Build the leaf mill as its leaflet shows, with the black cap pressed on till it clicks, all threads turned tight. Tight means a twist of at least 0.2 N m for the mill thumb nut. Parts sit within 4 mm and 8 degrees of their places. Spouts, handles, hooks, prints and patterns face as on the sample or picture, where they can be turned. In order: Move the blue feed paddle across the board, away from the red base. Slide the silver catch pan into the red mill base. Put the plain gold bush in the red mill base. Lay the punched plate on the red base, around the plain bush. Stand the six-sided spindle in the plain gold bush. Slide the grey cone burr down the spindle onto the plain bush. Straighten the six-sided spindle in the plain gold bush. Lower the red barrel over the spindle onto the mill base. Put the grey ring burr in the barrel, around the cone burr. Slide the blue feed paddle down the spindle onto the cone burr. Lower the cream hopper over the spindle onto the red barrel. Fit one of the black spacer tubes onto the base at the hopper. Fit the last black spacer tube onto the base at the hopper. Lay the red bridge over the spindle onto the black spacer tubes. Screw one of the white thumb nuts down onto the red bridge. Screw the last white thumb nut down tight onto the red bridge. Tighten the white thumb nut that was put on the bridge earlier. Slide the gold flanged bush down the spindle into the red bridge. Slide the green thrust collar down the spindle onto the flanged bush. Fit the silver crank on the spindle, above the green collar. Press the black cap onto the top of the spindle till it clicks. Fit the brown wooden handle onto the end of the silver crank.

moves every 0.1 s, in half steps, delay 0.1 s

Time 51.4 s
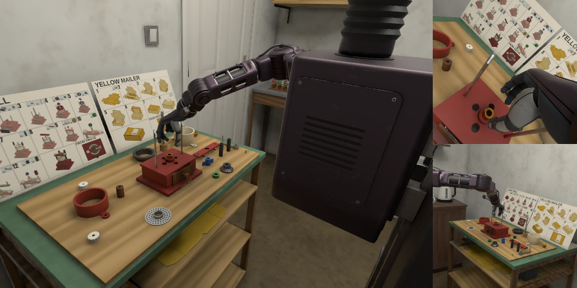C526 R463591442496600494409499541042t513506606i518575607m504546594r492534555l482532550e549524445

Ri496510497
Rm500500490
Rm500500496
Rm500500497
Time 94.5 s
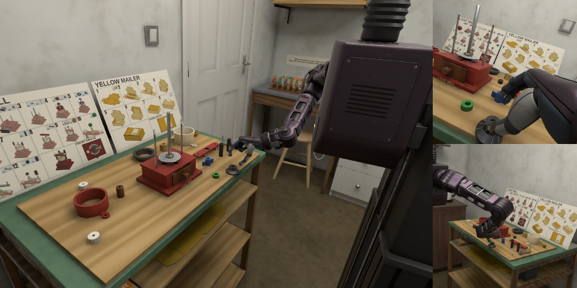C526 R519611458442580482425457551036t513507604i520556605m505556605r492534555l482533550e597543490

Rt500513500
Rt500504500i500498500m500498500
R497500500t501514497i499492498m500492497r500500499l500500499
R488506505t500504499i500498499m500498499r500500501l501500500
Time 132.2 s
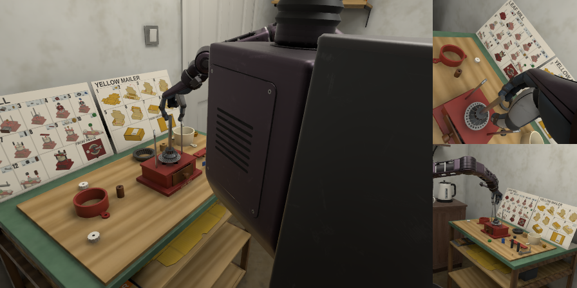C526 R467568437500600500403500523027t513519604i520558606m505560605r492534555l483533550e553503423

Ri500494500m500495500
Rt500504500i500494500m500495500
Rt500504500i500493500m500495500
Rt500504500i500493499m500495500
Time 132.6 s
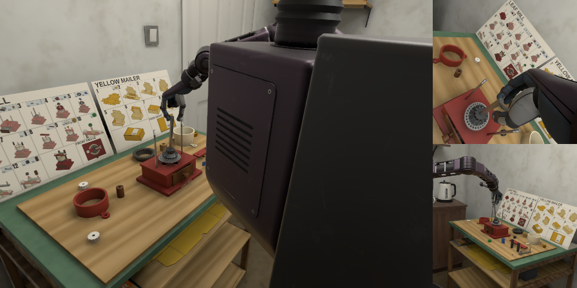C526 R467568437500600500403500523017t513523604i520552606m505554605r492534555l483533550e553503423

Rt500504500i500494499m500495500
Rt500504500i500500499m500495500
Rt500504500m500495500
Rt500499500m500495500
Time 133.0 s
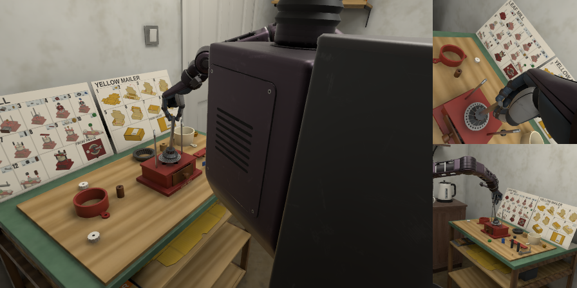C526 R467568437500600500403500523008t513527605i520548605m505548605r492534555l483533550e553503423

Rt500501500m500498500
Rt500505498i499497499m500499498l500500499
Rt500507498i499496499m500499498r500500498l500500498
hold
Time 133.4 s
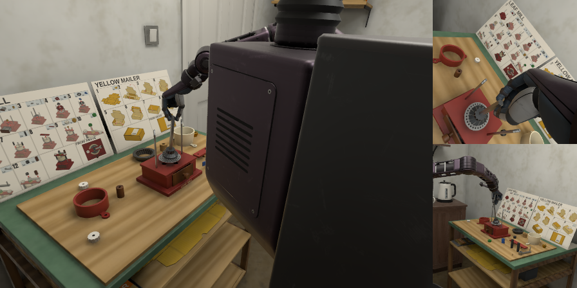C526 R467568437500600500403500523005t513529604i520549605m505544604r492534555l482533549e553503423

Rr500500497l500500498
Rt501504499i499496499l500500498
Rr500500498
Rr500501498l500501498
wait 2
R496498505
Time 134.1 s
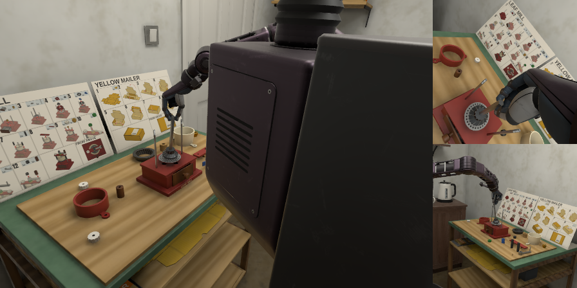C526 R467568437500600500403500523004t513530604i520549605m505544604r492534550l482534545e553503423

R494498510
R492498512
R492498512
R494498513
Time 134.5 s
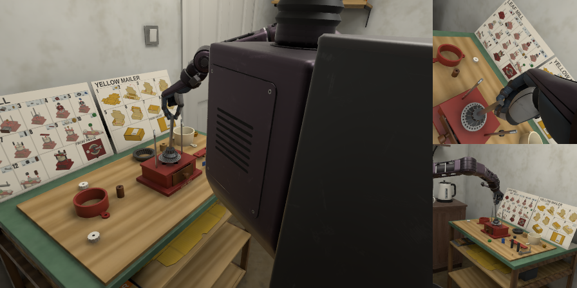C526 R466568440500600500403500523004t513530604i520549605m505544604r492535550l482534545e552504423

R494500513
R495500512
R494498510
hold
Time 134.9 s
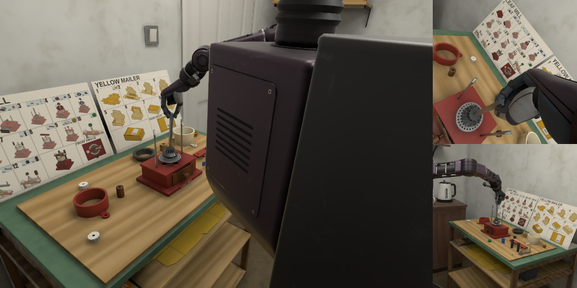C526 R465567443500600500403500523004t513530604i520549605m505544604r492535550l482534545e551505424

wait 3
Rt500502499i500498499
Rt500501500i500499500
Rt500498500i500502500m500502500
Rt500496500i500504500m500505500
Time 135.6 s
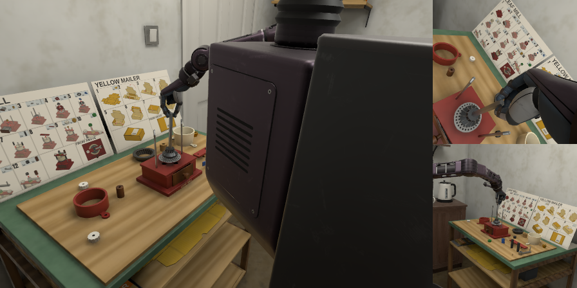C526 R465567443500600500403500523004t512529604i520549605m505544604r492535550l482534545e550506424

Rt500489500i500511500m500514501r500500501l500500501
Rt500487500i500513500m500517501r500500502
Rm500514501r500500503
Rl500500501
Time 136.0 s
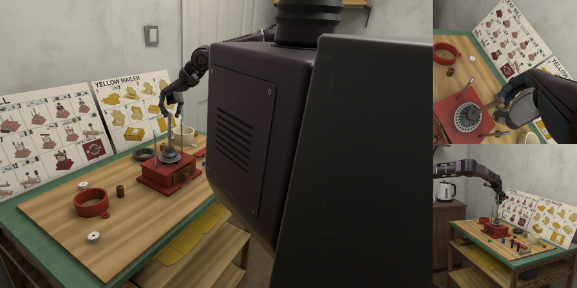C526 R465567443500600500403500523024t512520604i520559605m505556604r492534551l482534546e550506424

Rl500500501
Rr500500502l500500501
R500488497l500500501
R500466497l500500501
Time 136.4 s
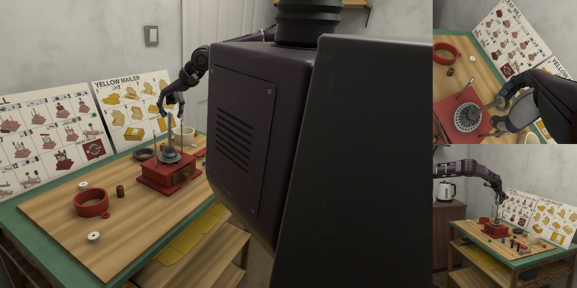C526 R465567443500600500403500523036t512515604i520564605m505563605r492534554l482534547e550506424

R500450497r500499501l500499503
R500448497e502474494
R500462497
hold
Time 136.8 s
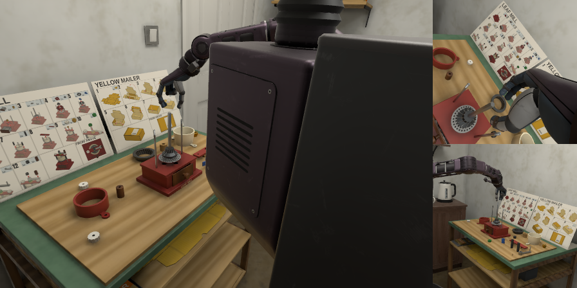C526 R465559443500600500403500523036t512515604i520564605m505563605r492534555l482533550e551502423

hold
R498498499
hold
hold
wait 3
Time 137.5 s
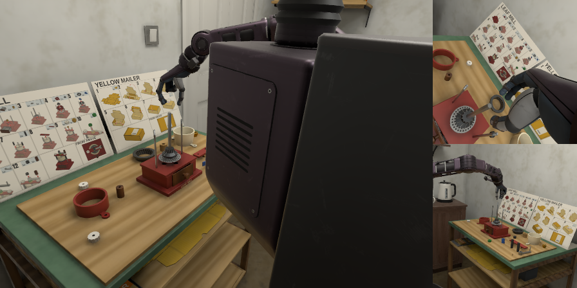C526 R465557443500600500403500523036t512515604i520564605m505563605r492533555l482533550e551501423

R497516500
R495532503
R495538503
R497534500
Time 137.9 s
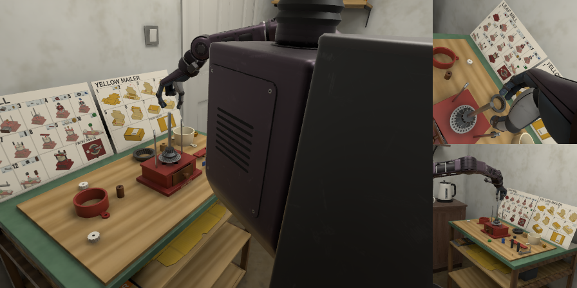C526 R465561444500600500403500523036t512515604i520564605m505563605r492533555l482533550e551503423

R500528497
R501524496
R500514497
hold
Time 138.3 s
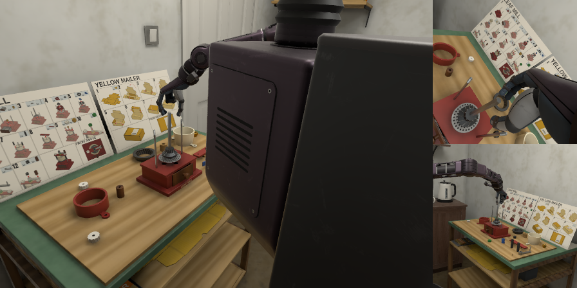C526 R465567444500600500403500523036t512515604i520564605m505563605r492533555l482533550e550506424

hold
hold
Rt501504501i500495500m500496501
hold
Rt500504500i500495500m500495500
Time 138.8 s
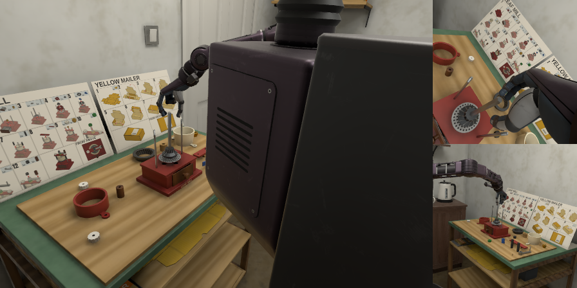C526 R465567444500600500403500523032t512516604i520561605m505561605r492533555l482533550e550506424

Rt500505500i500495500m500494500
Rt500505500i500495500m500494500
R500500497i500495500m500495500
Rt500504500i500495500m500494500
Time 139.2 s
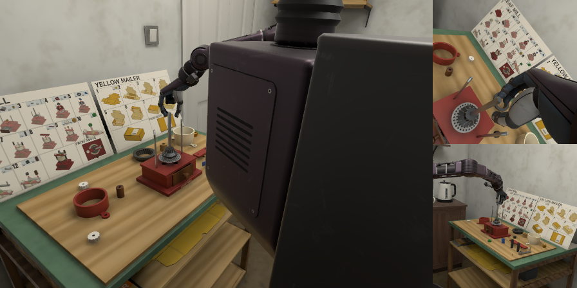C526 R465567444500600500403500523020t513522605i520555605m505554606r492533555l482533550e550506424

Rt500504500i500495500m500494500
Rt500505500i500495500m500494500
Rt500505500i500494500m500494500
Rt500505500i500494500m500494500
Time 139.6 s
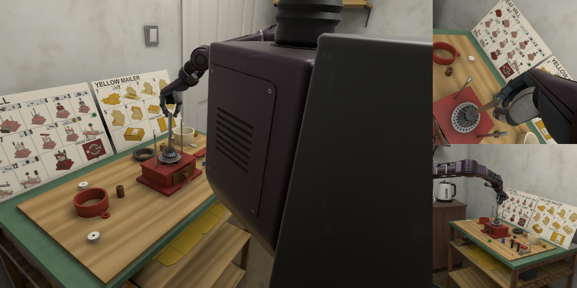C526 R465567444500600500403500523009t513527605i520549606m505548606r492533555l482533550e550506424

Rt500505500i500494500
Rt500505500i500495500
Rt500505500m500498499
hold
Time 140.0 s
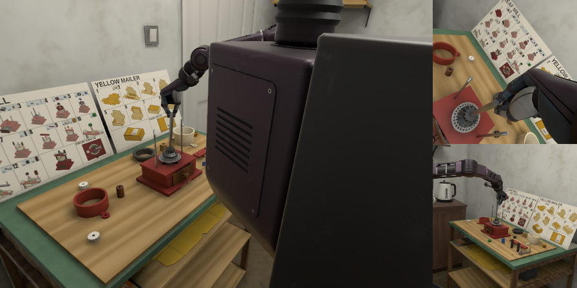C526 R465567444500600500403500523000t513533605i520543606m505543606r492533555l482533550e550506424

Rt500506498i499497499m499497498r500500499l501500499
Rr500500498l501500498
Ri499497499r500500497
Rt500505498i499497499m500497499l500500498
Rr500500498l500500498
R500498494r500500498l500500498
R502498491l500500498
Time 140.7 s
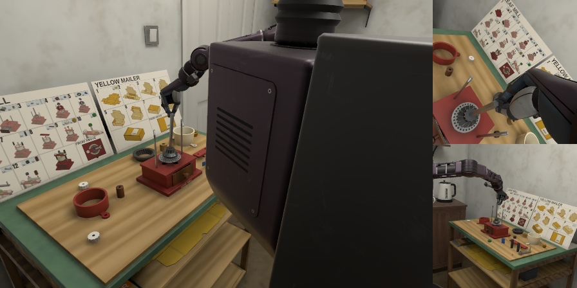C526 R465567444500600500403500523000t513535604i520542605m505541605r492533552l482533547e550506424

R503500490r500501499
Rr499501499l500501499
hold
Rr500501499
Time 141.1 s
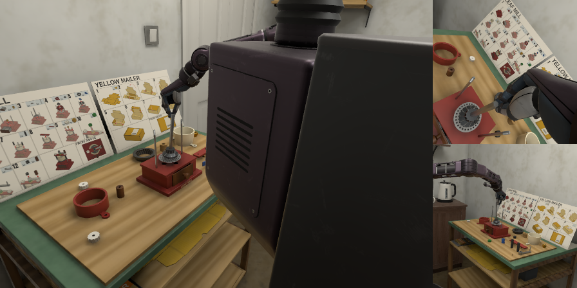C526 R465567443500600500403500523000t513535604i520541605m505541605r492534551l482534545e550506424

Rr500501499
Rm500498499
Rt500499499i500503500m500504500r500500501l500499501
Rt500489501i502515502m501515501l500500501
Rt500482500i501519500m500519500r500498503l501498503
Rt500483501i500517500m500518500r500498503
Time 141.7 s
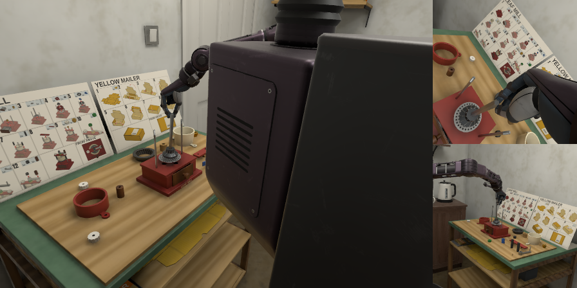C526 R465567443500600500403500523008t513529604i521549606m506550605r492535551l482534546e550506424

Rt500489500i499511499l501499503
Rr500500502
Rl500500501
Rl500500501
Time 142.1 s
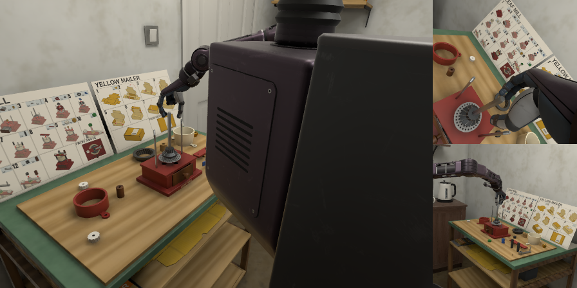C526 R465568443500600500403500523036t512515605i520564606m505564605r492533554l483532549e550506424

Rr500501501
R500494497
R500476497
R500454497e502474494
R498448496
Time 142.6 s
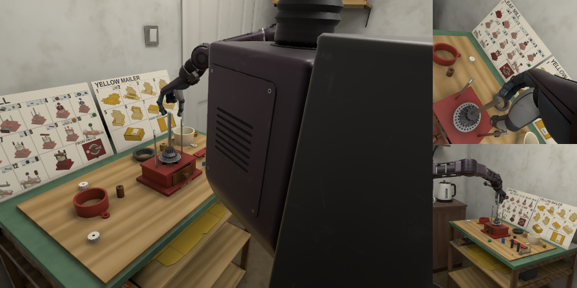C526 R465566443500600500403500523036t512515605i520564606m505564605r492534555l482532550e551505424

R498454496
R498472496
hold
hold
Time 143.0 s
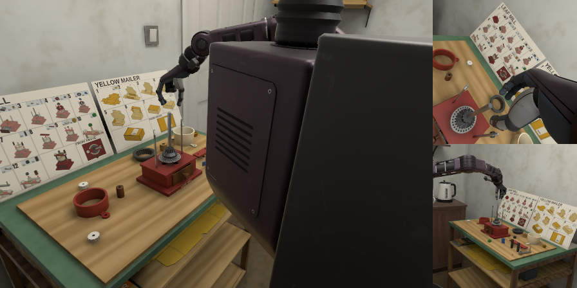C526 R465557443500600500403500523036t512515605i520564606m505564605r492534555l482532550e551501423

hold
B499497504
B498490517
R501498498 B497479534
B495469549
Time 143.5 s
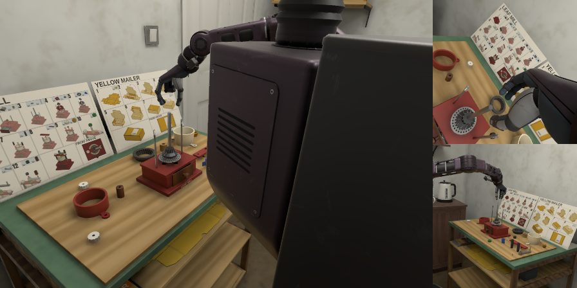C526 R464557442500600500402500521036t512515605i520564606m505564605r492534555l482532550e551501424

B494461560
B494458565
B494459565
B495464559
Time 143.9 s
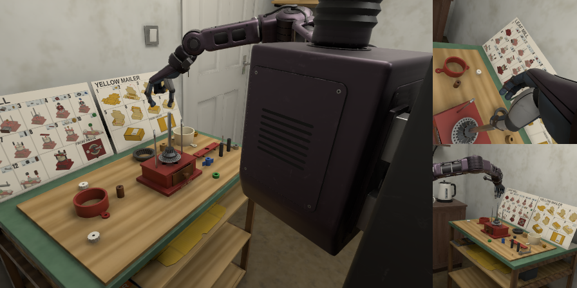C526 R458557437500600500400500504036t512515605i520564606m505564605r492534555l482532550e546501432

B496471548
B497480532
B498491515
hold
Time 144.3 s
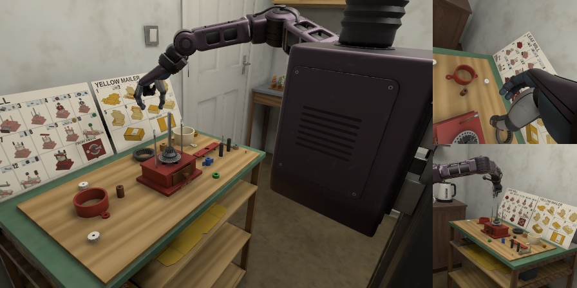C526 R452557431500600500401500490036t512515605i520564606m505564605r492534555l482532550e540501439

hold
hold
hold
hold
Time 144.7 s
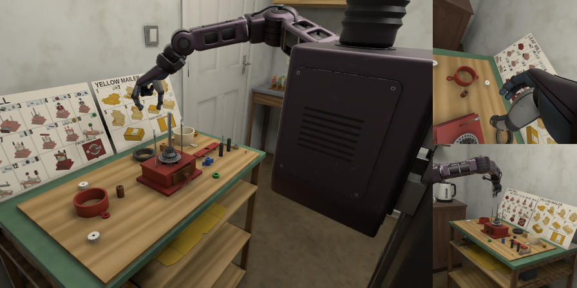C526 R452557430500600500401500489036t512515605i520564606m505564605r492534555l482532550e540501439

hold
hold
hold
hold
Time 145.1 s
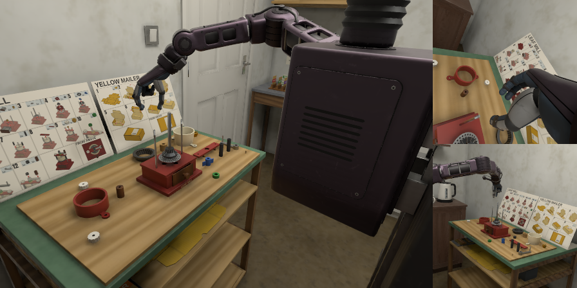C526 R452557430500600500401500489036t512515605i520564606m505564605r492534555l482532550e540501439

hold
Ri500501500
Rt500495501i500506501m500503501r500500503l500500501
Rt500486501i499515501m499511501r499500518l501498509
Rt500479500i498518500m499520501r497520541l499506530
Rt500480497i498516498m498521499r498543543l496532539
